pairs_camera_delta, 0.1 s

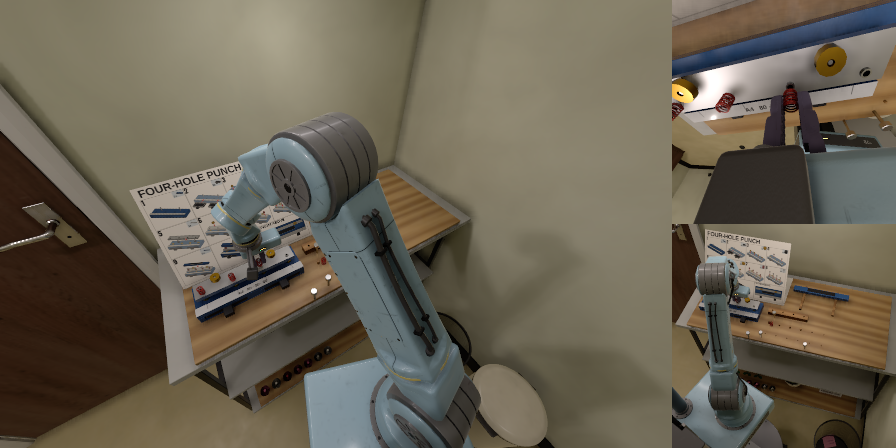R -222 105 663, -3 67 74, 85 -37 37, 14. Head -12 45. Camera 642, 0 -71 -71

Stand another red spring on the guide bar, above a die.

position x=+1 y=+6 z=+4 rotation rx=+4.0 ry=-1.4 rz=+1.4 grip=-14 | head pan=+0.1 tilt=+0.0
